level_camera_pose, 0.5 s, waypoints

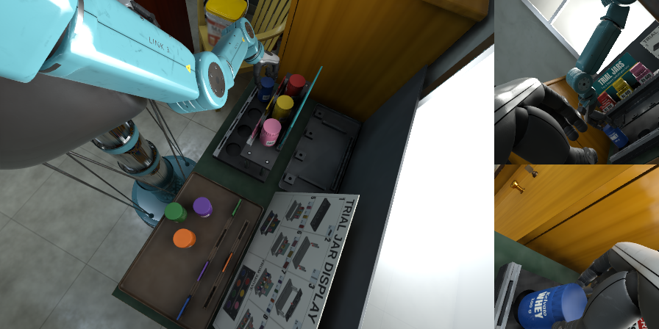R 115 614 543, 13 97 -22, 84 1 55, 28, tips 15 18 124, 15 77 125, 6 45 63. L -249 499 592, 65 75 -15, -73 67 17, 22, tips 15 -28 125, 21 -65 125, 4 -65 126. Base. Camera 1578, 7 93 36, 100 -7 0
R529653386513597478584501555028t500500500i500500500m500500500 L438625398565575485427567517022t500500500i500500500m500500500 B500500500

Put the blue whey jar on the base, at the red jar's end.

R529654387514597479584500554013t501512498i501489499m500500501 L438625398565574485427567516021i500501500
